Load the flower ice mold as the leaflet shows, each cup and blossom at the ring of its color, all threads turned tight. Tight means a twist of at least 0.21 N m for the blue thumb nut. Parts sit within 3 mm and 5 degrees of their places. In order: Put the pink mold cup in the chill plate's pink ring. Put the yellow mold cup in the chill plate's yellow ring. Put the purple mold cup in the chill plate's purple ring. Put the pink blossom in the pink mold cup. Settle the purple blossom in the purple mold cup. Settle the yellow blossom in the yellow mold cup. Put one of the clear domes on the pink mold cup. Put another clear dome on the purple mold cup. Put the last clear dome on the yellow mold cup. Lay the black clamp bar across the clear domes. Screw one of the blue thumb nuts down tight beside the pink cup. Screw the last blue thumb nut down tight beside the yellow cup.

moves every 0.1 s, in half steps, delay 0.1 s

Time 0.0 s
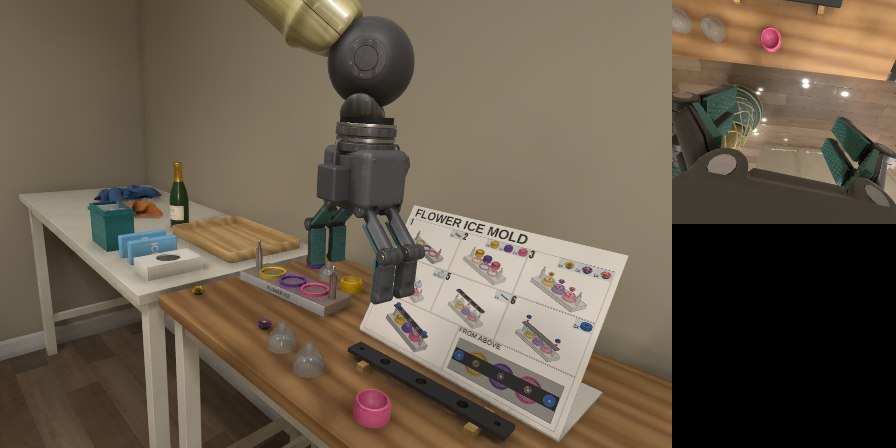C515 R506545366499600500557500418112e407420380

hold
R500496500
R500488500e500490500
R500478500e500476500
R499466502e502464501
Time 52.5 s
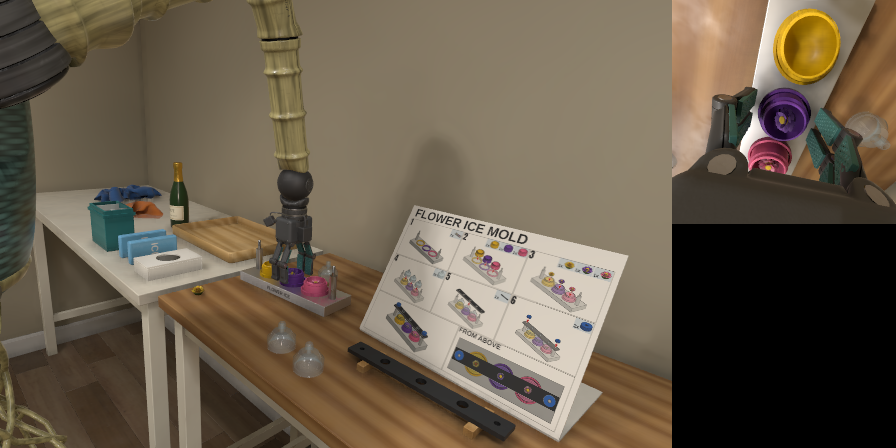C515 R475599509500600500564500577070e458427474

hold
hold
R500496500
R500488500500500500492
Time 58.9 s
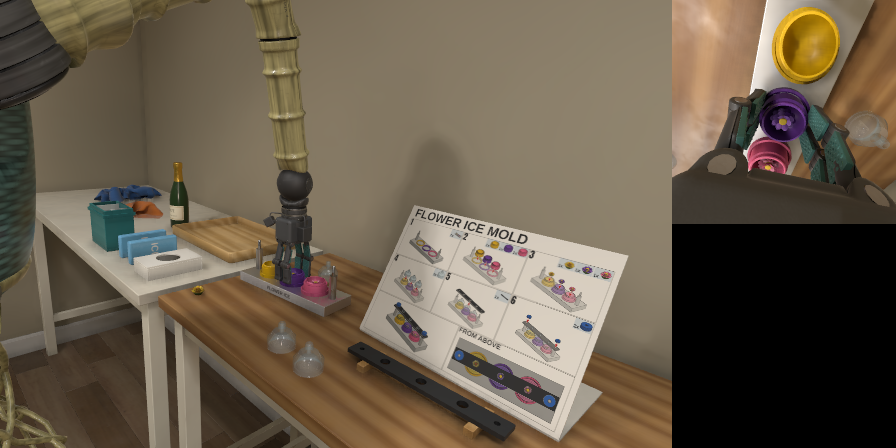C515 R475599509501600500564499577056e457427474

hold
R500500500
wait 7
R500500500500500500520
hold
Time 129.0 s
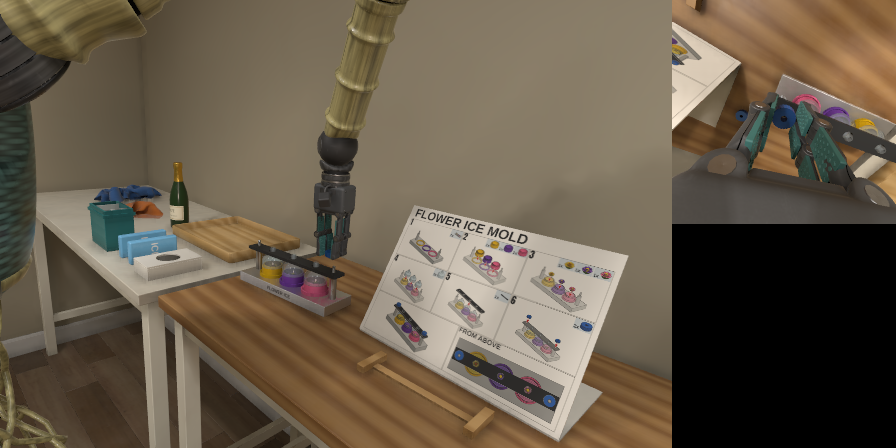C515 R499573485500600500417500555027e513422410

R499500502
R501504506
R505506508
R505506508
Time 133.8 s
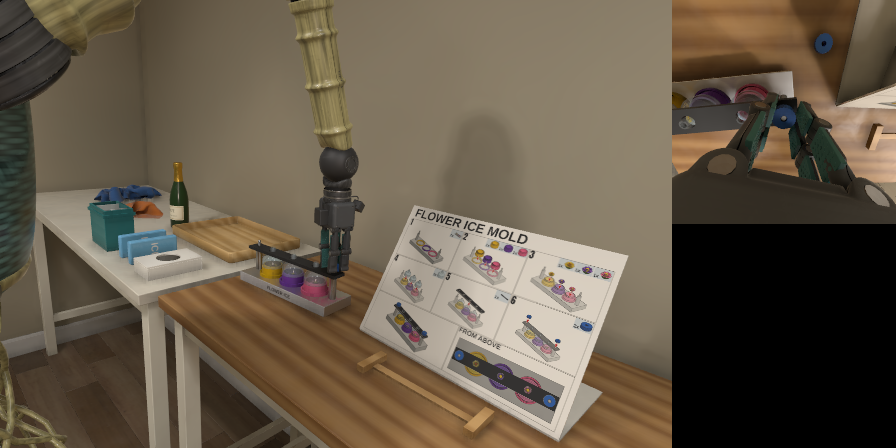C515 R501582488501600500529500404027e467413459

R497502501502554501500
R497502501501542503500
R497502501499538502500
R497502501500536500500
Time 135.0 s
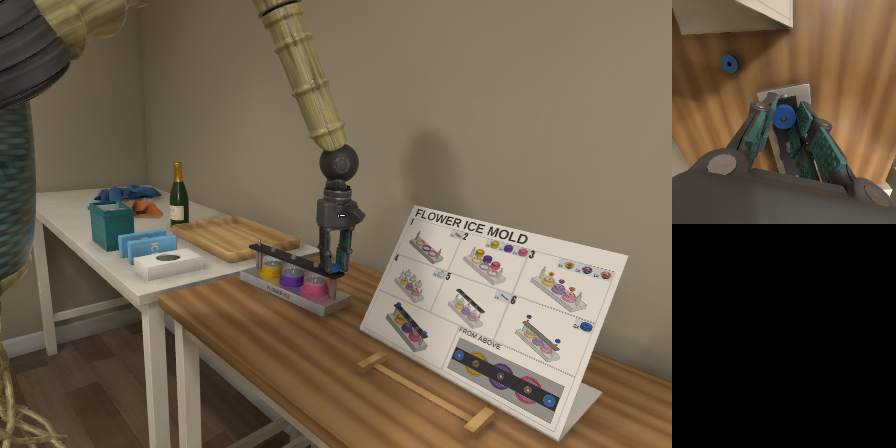C515 R501582487500600500402500481027e444419476

R496502500500612500500
R494502501500610500500
R497502501500606500500
R497502501500590500500e480516513
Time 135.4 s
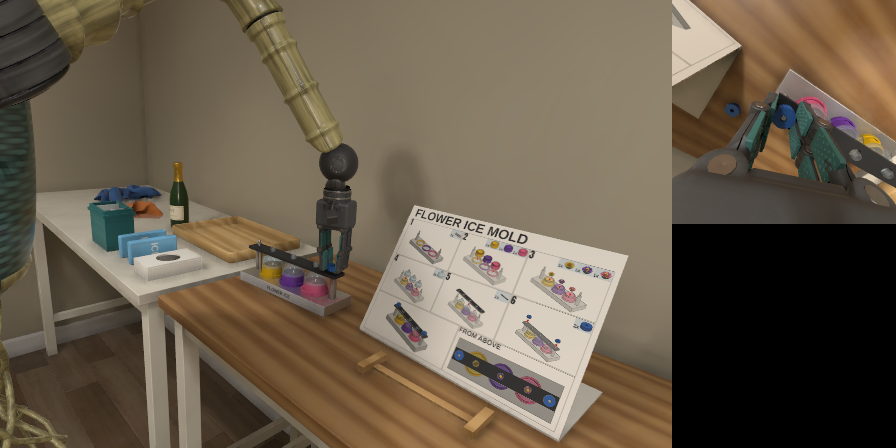C515 R501582487500600500413500550027e434425482

R497502501500566500500e513496494
R497502501502536501500
hold
hold
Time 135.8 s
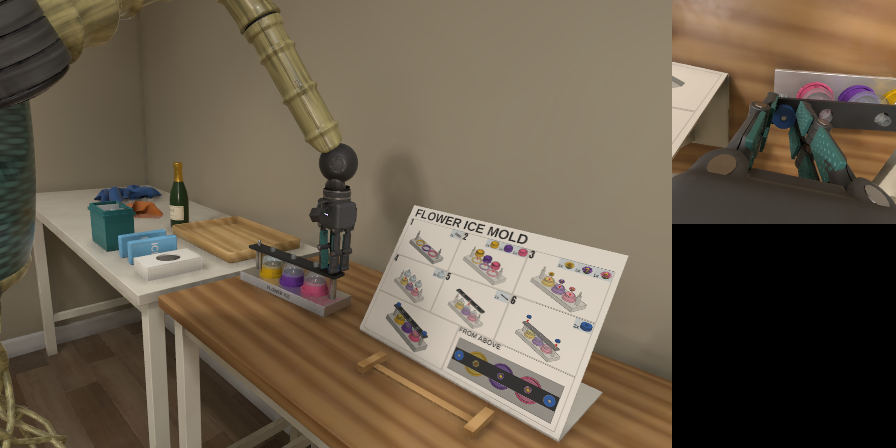C515 R501582487501600500440500580027e432426483

R499500502500500500500
hold
hold
hold
R497500501500478500511e537478478
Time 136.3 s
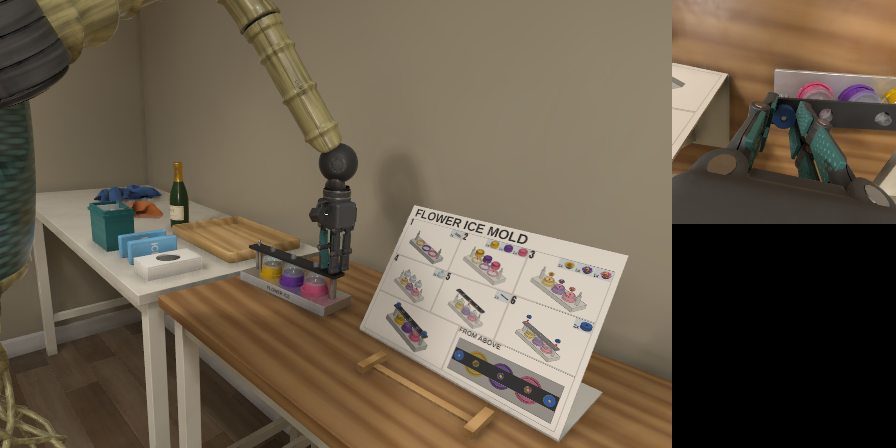C515 R501582487501600500440501580027e432426483

R497502501500450500500
R498502499499424502500e564468462
R501500498499406502500
R501498503500396500500
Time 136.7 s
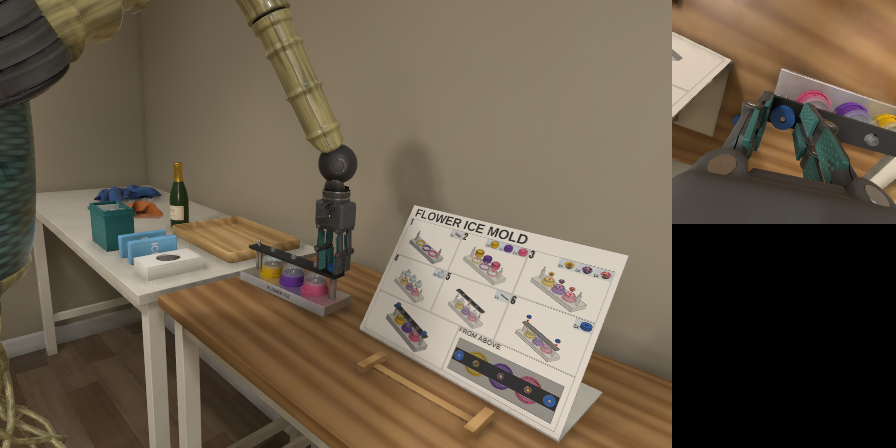C515 R500583487500600499413501548038e445419475

R500498500500396500500
R498498499500394500500
R500498500500396500500
R500500500500396500500
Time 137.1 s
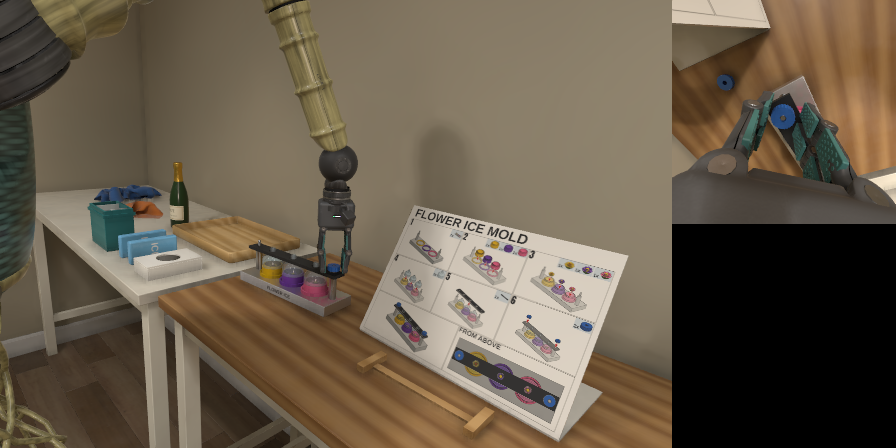C515 R500583488500600500404500472038e457415467

R500500500500396500500
R500500500500396500500
R500498500500396500500
R500498500498400499500
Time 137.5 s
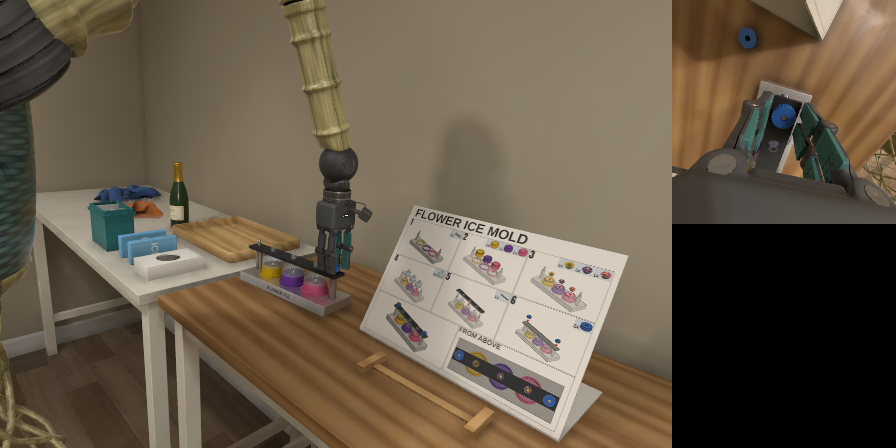C515 R500583488500600500443500418038e465413461

R498500499498404499500
R497500501500402500500
R499500502500400500500
R501500498500398500500
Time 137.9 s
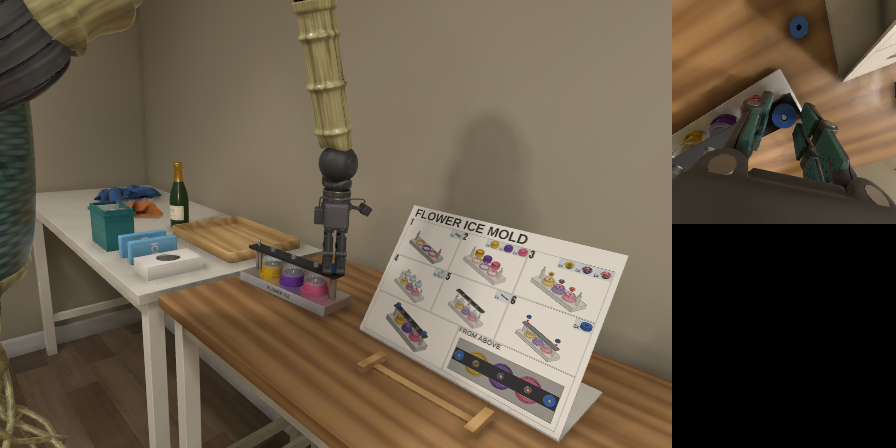C515 R500583488500600500524500403038e475413453

R498500499498396499500
R498498499498396499500
R499498502500396500500
R500500500500396500500
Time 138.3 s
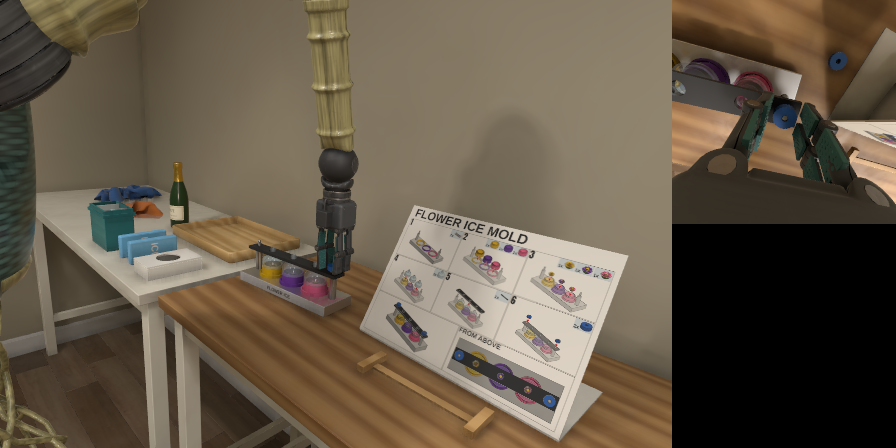C515 R500583488500600500586499449038e483413447

R501500498500396500500
R500500500500396500500
R498500499500396500500
R497500501500396500500
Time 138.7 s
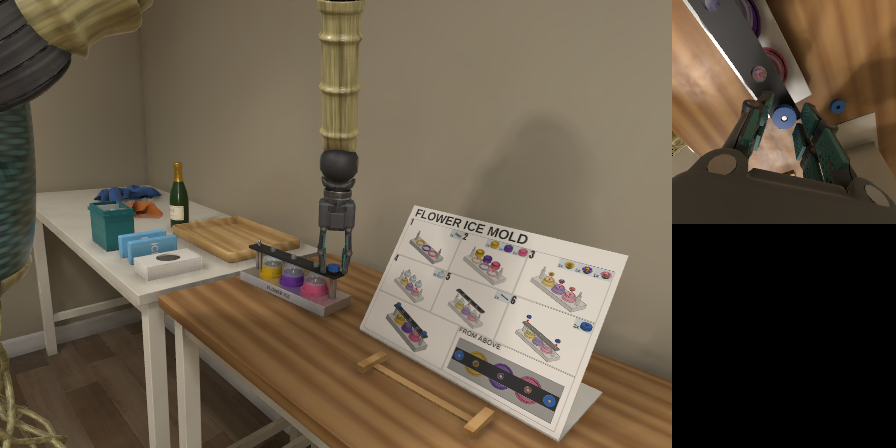C515 R500583488500600500597500524038e493416438

R498498499500396500500
R501500498500396500500
R500500500501396498500
R500500500501396498500
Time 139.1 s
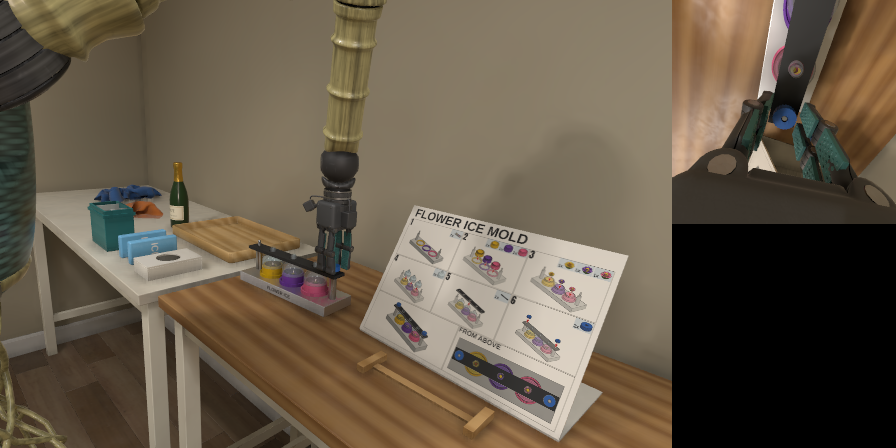C515 R501583487500600500551500586038e504421427

R497500501498396499500
R498500499498396499500e547538451
R500498500500396500500
R500500500500394500500
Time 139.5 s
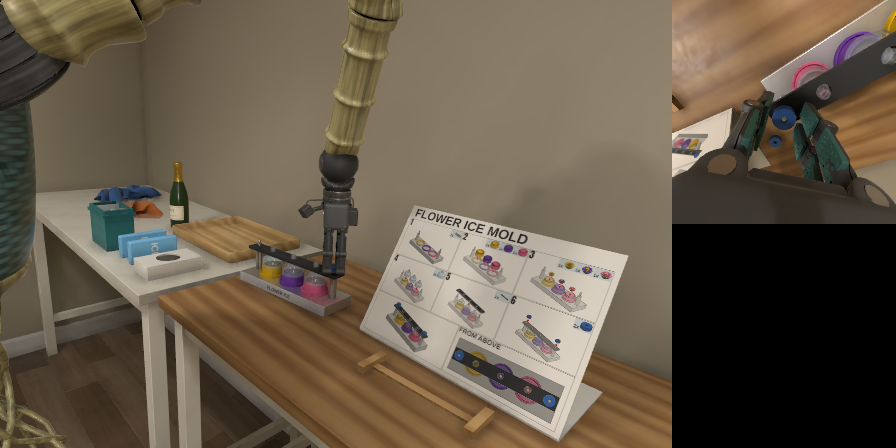C515 R500583488501600499486501599038e511426420

R498500499500396500500
R497500501500412500500
R497498501500432500500e520522475
R500500500500460500500
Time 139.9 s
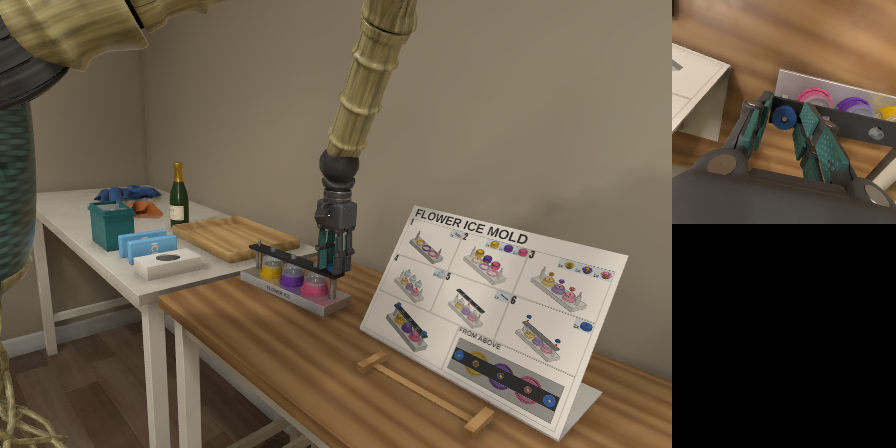C515 R500583488500600500419500559038e518434412

hold
R500500500500498500500
R497498501
R497498501500502500482
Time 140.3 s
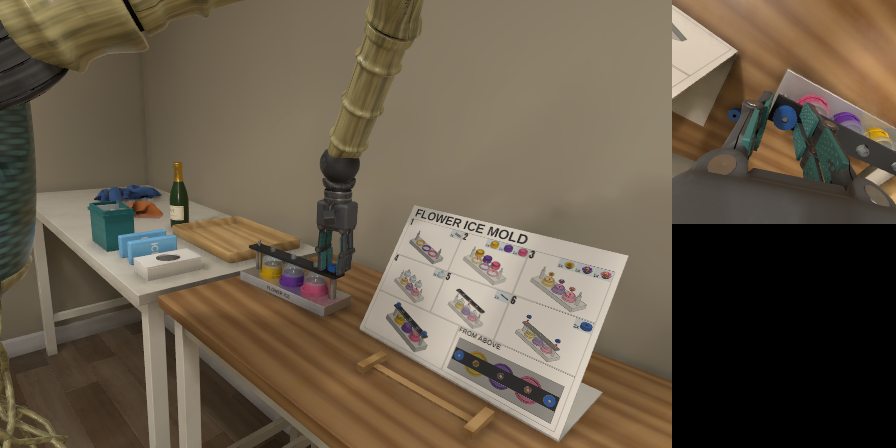C515 R501583488500600500413500549038e519434411

R497500501500518500500
R498500499500542500500
R500500500500570500500
R500500500500592500500e480476525
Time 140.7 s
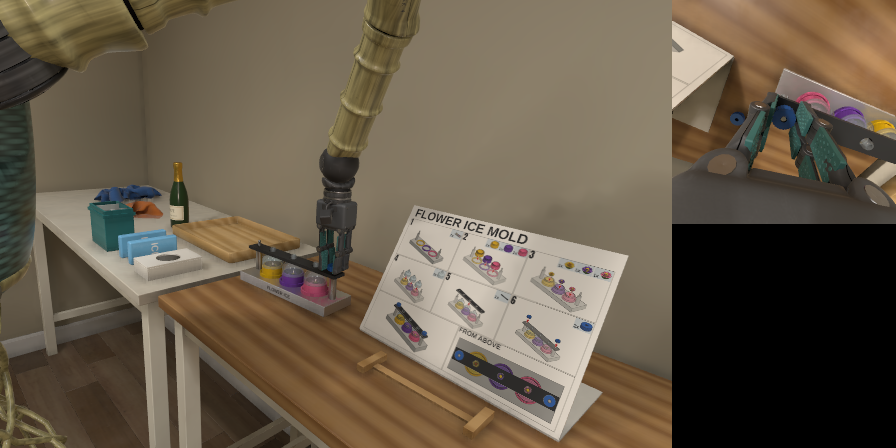C515 R500583488500600500425500566027e516432414

R500500500500602500500
R500500500500604500490
R500500500500604500500
R500500500500604500500e459468543
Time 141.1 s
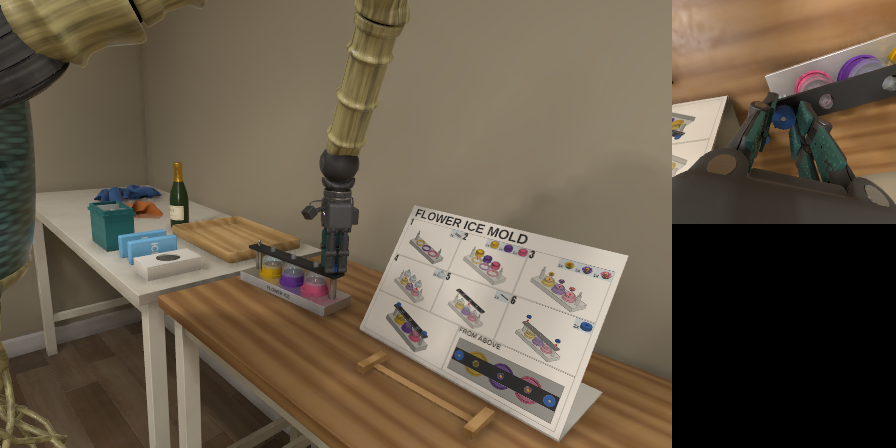C515 R500583488500600500481500598027e512427419

R500500500500606500500
R498500499500604500500
R498500499498582499500e459476540
R498500499498554499500
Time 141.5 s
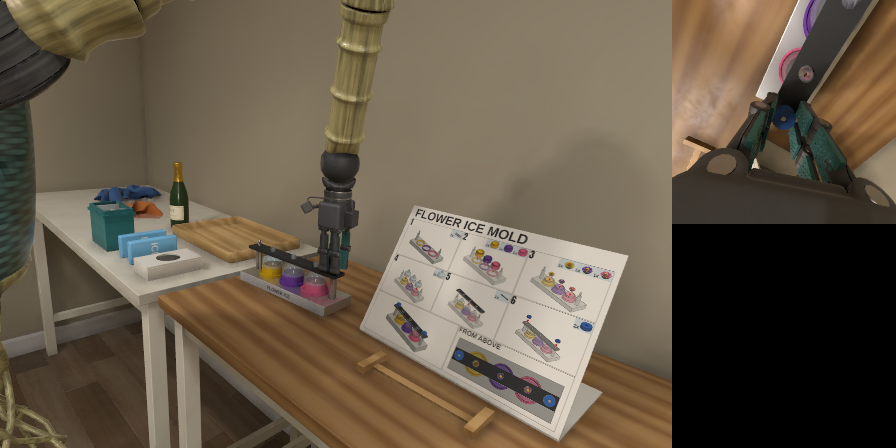C515 R500583488499600500562500578027e501419430

R499500497500538500500
R499500497500534500500
R499500497500534500500
R498500499498536499500
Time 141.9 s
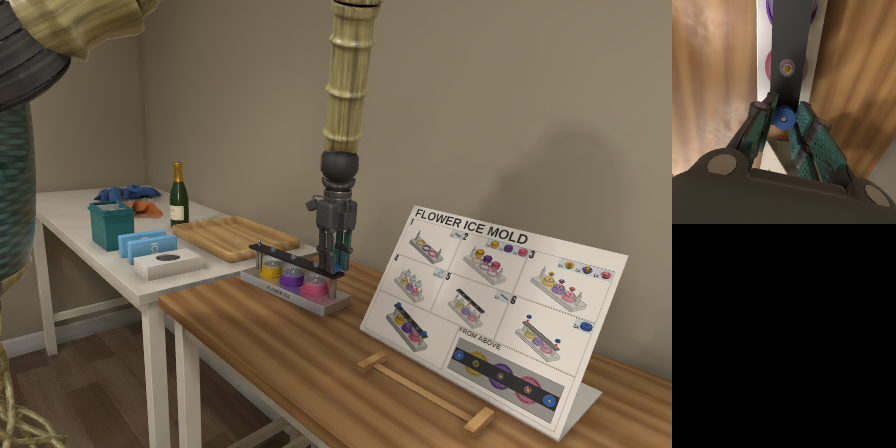C515 R500583488500600500582500557027e497418434

R498500499498558499500
R498500499500582500500
R498500499500576500500
R498500499500554500500
